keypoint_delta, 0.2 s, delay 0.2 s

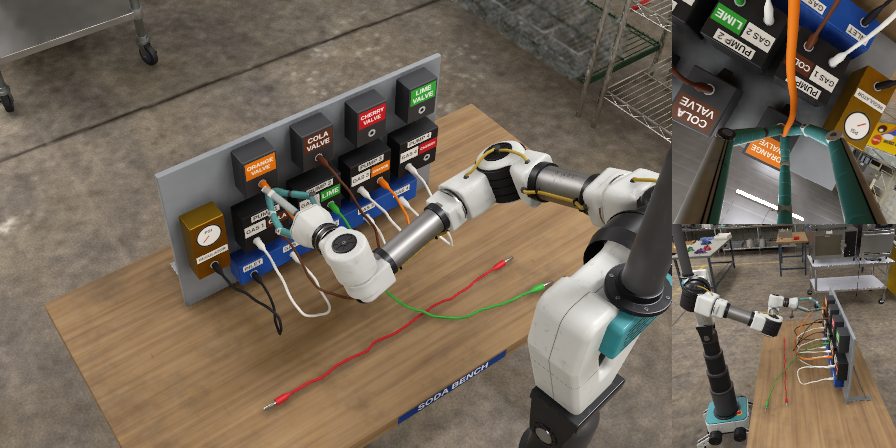R -145 1164 1184, -55 24 80, -83 0 -57, 1, tips 0 -9 198, 5 3 199, -5 5 197. Base. Camera 1492, -1 73 69, 100 1 0

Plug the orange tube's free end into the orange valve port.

R498500504542501530459501473t500532486i462478477m534478480 B500500500
